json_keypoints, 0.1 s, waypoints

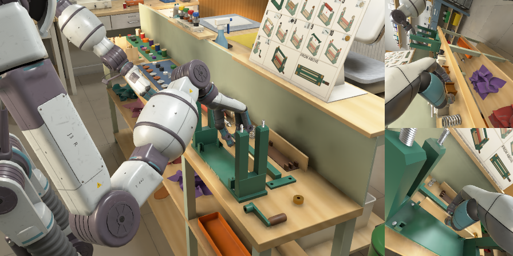R 564 -88 81, 3 -20 -98, 100 2 2, 1, tips 21 50 152, 29 71 153, 5 72 153. L 487 430 19, 65 2 -76, -7 100 -4, 27, tips 21 -35 153, 30 -82 154, 6 -83 155. Base. Camera 77 -1002 672, 32 82 -47, 92 -38 -4
{"right": {"points": [560.7, -64.9, 198.5, 553.3, -88.6, 80.6, 574.2, -88.1, 81.1], "thumb": [21.0, 50.4, 152.4], "index": [29.3, 71.5, 153.3], "middle": [5.5, 72.0, 153.3]}, "left": {"points": [409.8, 428.5, 111.0, 485.6, 454.0, 18.4, 489.1, 406.9, 20.4], "thumb": [21.1, -34.9, 152.9], "index": [30.4, -82.2, 154.2], "middle": [6.3, -83.0, 154.6]}, "base": [0.0, 0.0, 0.000]}

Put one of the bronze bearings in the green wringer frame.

{"right": {"points": [563.7, -65.2, 197.5, 555.4, -89.5, 79.8, 575.4, -89.4, 80.1], "thumb": [22.5, 75.7, 141.8], "index": [29.1, 52.4, 145.2], "middle": [6.1, 63.3, 149.1]}, "left": {"points": [410.4, 427.7, 111.3, 486.2, 447.0, 18.7, 488.9, 413.8, 20.0], "thumb": [23.4, -66.1, 141.9], "index": [29.7, -62.5, 147.7], "middle": [6.5, -70.9, 150.3]}, "base": [-0.5, 0.1, 0.000]}
